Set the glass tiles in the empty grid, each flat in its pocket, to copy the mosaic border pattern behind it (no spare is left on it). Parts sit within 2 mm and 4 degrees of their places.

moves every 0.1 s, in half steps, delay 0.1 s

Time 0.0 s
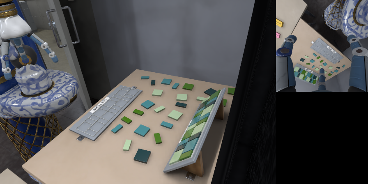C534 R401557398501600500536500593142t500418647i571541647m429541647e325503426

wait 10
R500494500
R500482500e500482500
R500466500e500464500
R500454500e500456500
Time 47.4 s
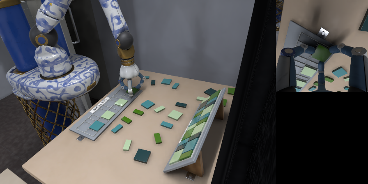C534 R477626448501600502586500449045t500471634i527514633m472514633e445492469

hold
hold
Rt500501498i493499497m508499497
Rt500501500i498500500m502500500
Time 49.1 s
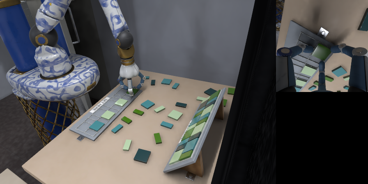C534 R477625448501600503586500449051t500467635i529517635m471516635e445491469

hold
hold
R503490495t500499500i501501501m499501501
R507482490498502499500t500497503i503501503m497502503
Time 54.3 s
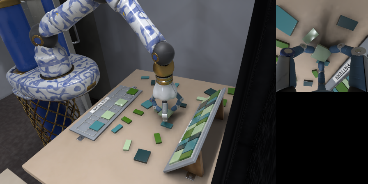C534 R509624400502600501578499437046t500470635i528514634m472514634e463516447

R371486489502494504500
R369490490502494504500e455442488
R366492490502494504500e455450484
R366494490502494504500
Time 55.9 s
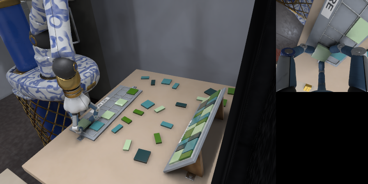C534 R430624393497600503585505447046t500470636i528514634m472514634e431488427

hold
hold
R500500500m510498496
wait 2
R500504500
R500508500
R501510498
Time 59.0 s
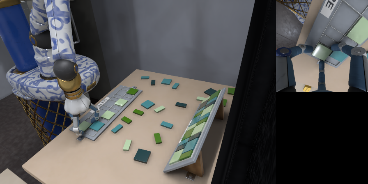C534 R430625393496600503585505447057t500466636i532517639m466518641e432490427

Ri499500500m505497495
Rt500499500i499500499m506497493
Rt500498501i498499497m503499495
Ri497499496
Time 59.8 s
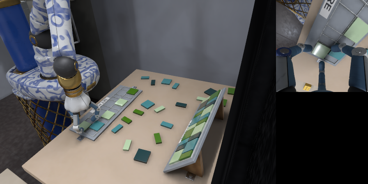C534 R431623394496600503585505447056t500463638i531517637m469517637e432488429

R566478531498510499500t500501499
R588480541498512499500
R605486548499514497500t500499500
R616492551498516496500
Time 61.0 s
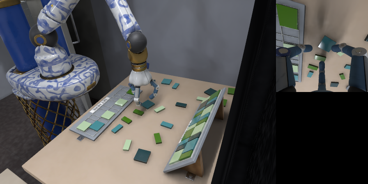C534 R491621422500600501566501425057t500463638i531518638m468518638e453498462

R514514505
R506508502
hold
hold
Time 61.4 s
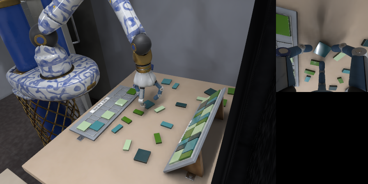C534 R494623423501600501565500424057t500463638i531518638m468518638e455501463

R498500499
hold
hold
R500500500
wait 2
R500508500
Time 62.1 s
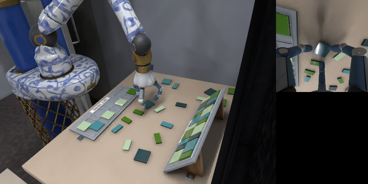C534 R494624423501600501565500424057t500463638i531518638m468518638e455501463

R500518500
R501522498
R501520498
R500512500
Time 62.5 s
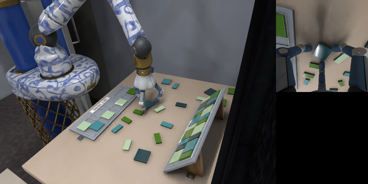C534 R494627423501600501565500424057t500463638i531518638m468518638e457503462

hold
hold
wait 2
R500504500t500505496i495497495m505497495
R499506502t500512495i491494495m510495495
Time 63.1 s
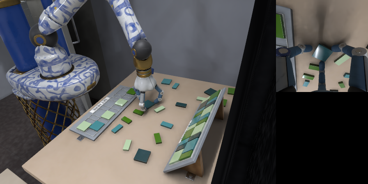C534 R494628423501600501565500424056t500464638i531518638m469518638e457504461

R500506500i490494496m510495496
Rt500507498i502501501m498502501
Rt500495502i499501499m501500499
Rt500497502i495498497m505498497
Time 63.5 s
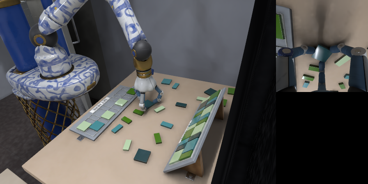C534 R494629423501600501565500424046t500472634i529516635m471516635e458505461

Rt500500501i490495496m509495496
hold
hold
R494490501i492498497
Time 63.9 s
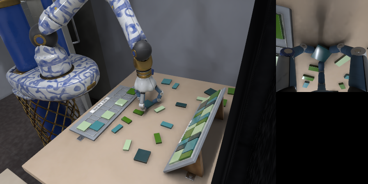C534 R494629423501600501565500424045t500470635i528513634m472514634e458505461

R486480503500498500500
R467472506500492500500
R443470509502488501500t500502499
R414474511503482502500m509498497
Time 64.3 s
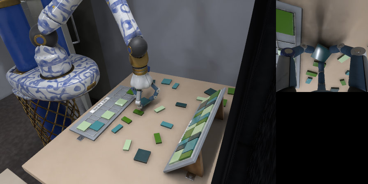C534 R489625424501600501568500427045t500470636i527513634m472514634e455501461

R393480514502478504500e450450492
R387488517502476504500
R391496517504478505500
R406504513504482505500
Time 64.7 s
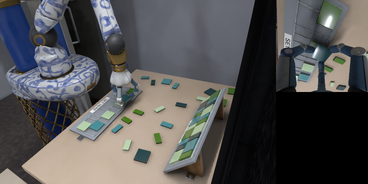C534 R467621427500600502579502439045t500470636i528513634m472514634e444490459

R427508511502484504500
R451510508502488504500
R471508504
R487508501501498503500
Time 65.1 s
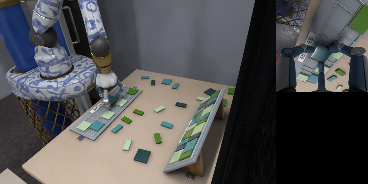C534 R453623429497600504585504447045t500470636i528513634m472514634e438485453

R494506501m509499497
hold
hold
hold
hold
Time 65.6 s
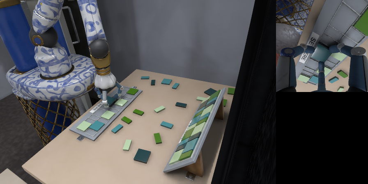C534 R452624429496600504585505447045t500470636i528513634m472514634e438486452

hold
R501502498499502502500
R502506497501502503500
R504508498501502503500
R501510498
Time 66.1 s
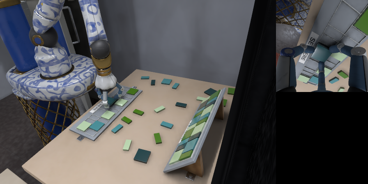C534 R452625428495600504584506447045t500470636i528513634m472514634e440487452

Ri491499496
R500504500
hold
hold
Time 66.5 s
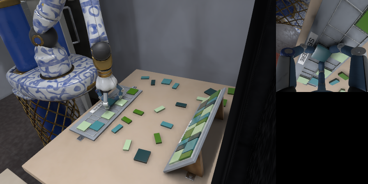C534 R452626428495600504584506446045t500470636i528514634m472514634e441488452

hold
Ri495499499m504499499
Rt500499500i500499500m501500500
Ri501500501m499500501
Rt500498500i501501502m499501502
Rt500497500i502502504m498501504
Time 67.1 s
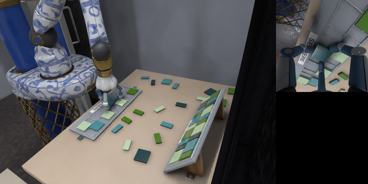C534 R452626428495600504584506446047t500469636i529514634m471514635e441488452

hold
Ri502502504m500500501
Ri503502503m502499497
Ri503503504m503499496
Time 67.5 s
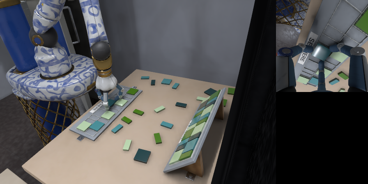C534 R452626428495600504584506446050t500466636i529514637m470515637e441488452

R500502500i504503504
R499500502i504504504
R499500502i505504504
R500498500i505504503
R500494500i506504502
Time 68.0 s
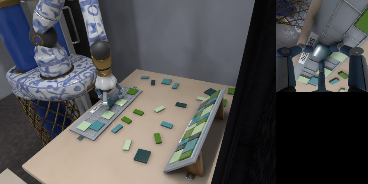C534 R452625429495600504584506446049t500466636i529515638m473514634e440487452

Rt500499500i503502500m499500500
R500498500t500499499i500501498
Rt500499500i499500498
Rt500499499i498499498
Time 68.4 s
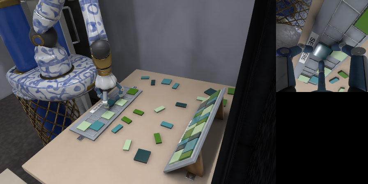C534 R452625429495600504584506446053t500465635i533517639m472514634e440487453

Rt500499500i498499497m500501500
R500496500500502500500t500505497i496499494m502501498
R500488500498508499500i496499495
R499484502496520499500t500503499i500501500m499501500
R499484504494534498500t500501500i497499500m503499499
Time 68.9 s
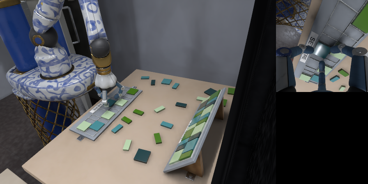C534 R452623428495600503582506442046t500469633i528516633m474515633e439486454

R499488504492548497500t500499500i498499499m501500500
R501492503491562496500t500499501i498499499m502499499
R501494503489570495500t500502500i496498498m505497498e499500540
R501498506487570494500t500499500i499499499m500499500
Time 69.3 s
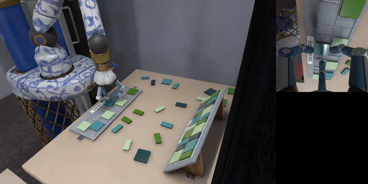C534 R452621429498600499553500415045t500468633i526515633m475515632e437484459

R498502506490562493500t500502499i496498498m503498499
R498506503493550493500t500501499i501501500m497502501
R496506502495538494500
R498508503497526498500
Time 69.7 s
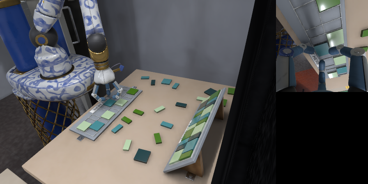C534 R452621430501600493513493401041t500470632i524514632m476514632e437485465

R498506503498514499500
R499506502
hold
R500500500500500500500
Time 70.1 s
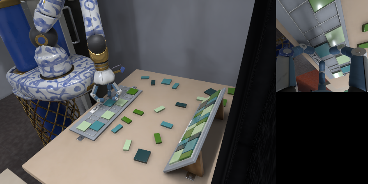C534 R451623431501600492503492400043t500470632i525515632m474515632e438485465

hold
R500500500
hold
hold
R500506500
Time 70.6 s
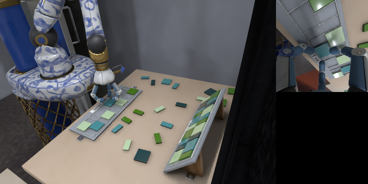C534 R452623431501600492503492400043t500470632i525515632m474515632e438485465

R499510502
R499512502
R500510500
hold
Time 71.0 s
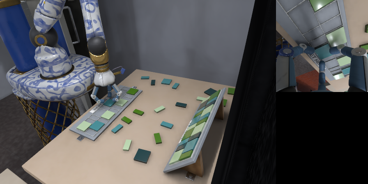C534 R451625431501600492503492400043t500470632i525515632m474515632e439486463

hold
R499500497
R501500496
R500500493
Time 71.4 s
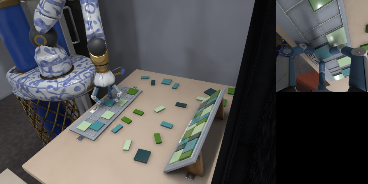C534 R452625430501600492503492400043t500470632i525515632m474515632e440487462

R500500493
R500500493
R500500493
hold
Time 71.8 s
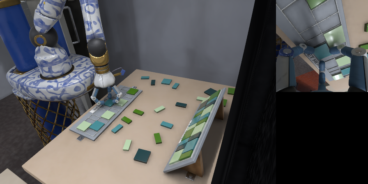C534 R452625429501600492503492400043t500470632i525515632m474515632e440487461

R501498498
R500496500
R501494503
R501492503
